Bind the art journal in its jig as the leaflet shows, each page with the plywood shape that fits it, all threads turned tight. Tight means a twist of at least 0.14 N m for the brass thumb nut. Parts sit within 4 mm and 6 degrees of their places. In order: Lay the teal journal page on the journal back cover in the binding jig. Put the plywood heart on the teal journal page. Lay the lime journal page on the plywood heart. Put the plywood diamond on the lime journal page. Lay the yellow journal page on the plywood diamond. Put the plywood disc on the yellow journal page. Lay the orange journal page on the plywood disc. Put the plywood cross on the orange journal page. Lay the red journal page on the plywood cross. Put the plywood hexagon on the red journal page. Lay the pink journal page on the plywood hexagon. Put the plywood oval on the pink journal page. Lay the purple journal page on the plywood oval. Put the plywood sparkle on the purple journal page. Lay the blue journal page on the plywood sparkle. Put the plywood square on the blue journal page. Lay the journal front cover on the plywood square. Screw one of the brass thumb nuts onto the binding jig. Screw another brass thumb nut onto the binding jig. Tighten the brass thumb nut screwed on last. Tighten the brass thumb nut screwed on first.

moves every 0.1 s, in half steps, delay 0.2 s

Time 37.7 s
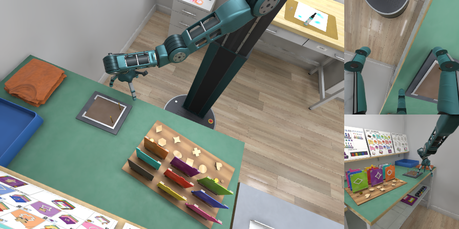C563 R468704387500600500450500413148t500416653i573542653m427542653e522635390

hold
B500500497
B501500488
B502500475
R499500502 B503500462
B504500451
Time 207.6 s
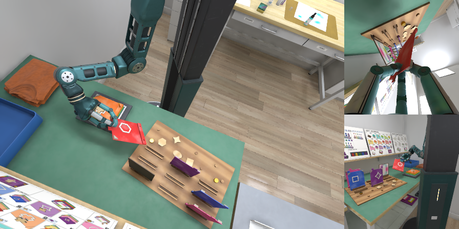C563 R460676324586531459547420538000t500491652i505503651m495503651e476651385

R425520576515520471500i472482475m529481474
R426520578515522471500i472482475m529481474
R430520581515522471500i472482475m529481474
R437520583516522474500i472482475m528481474
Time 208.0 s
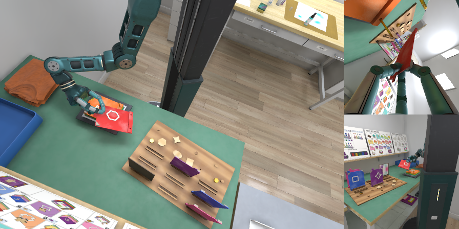C563 R444680339584515447532408524000t500491652i505503651m495503651e466648388

R447522580518524474500i472482475m528481474
R459530573520526477500i473482475m528481474
R468536564518526480500t500526482i473482475m528481474
R481534549517522486500i473482475m528481474
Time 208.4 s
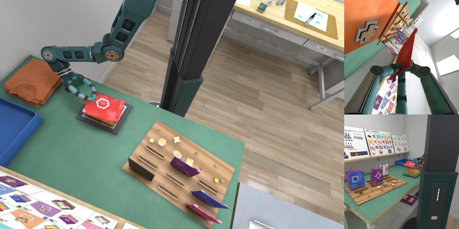C563 R433685355575506434516402509000t500491652i505503651m495503651e456644395

R490530534515518492500i473482475m528481474
R497520518510510495500i473482475m528481474
R498512508505504497500i473482475m528481474
Ri473482475m528481474
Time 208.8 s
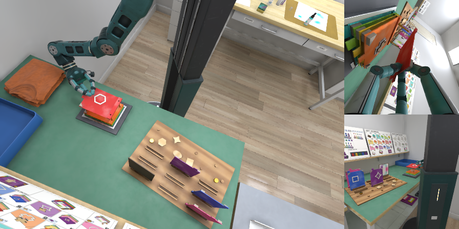C563 R430691363566507425509400498000t500491652i505503651m495503651e454643399

Ri473482475m528481474
Ri473481476m528481474
Ri473481476m528481474
Ri473481476m528480474
Ri473481475m528480474
Ri473481475m528480474
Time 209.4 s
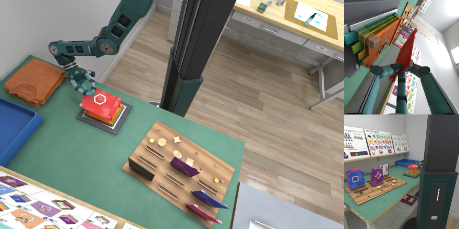C563 R429691363566508425509400497000t500491652i505503651m495503651e453643399

Ri473481476m528480474
R500500500500502500500i473481476m528480474
R502506501499502498500i473481476m528480474
R504510501499502498500i473481476m528480474
R502512501i473481476m528480474
R500512500i473481476m528480474
R500514500i473481476m528480474
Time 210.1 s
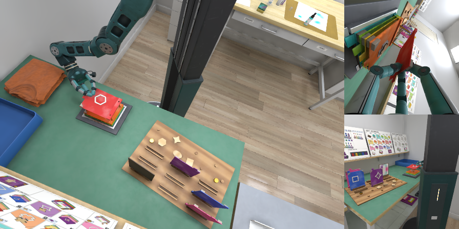C563 R430692363565507424508400497000t500491652i505503651m495503651e453642399

R502516501501500502500i473481476m528480474
Ri473481476m528480474
R500504500i473481476m530482473
Ri473481476
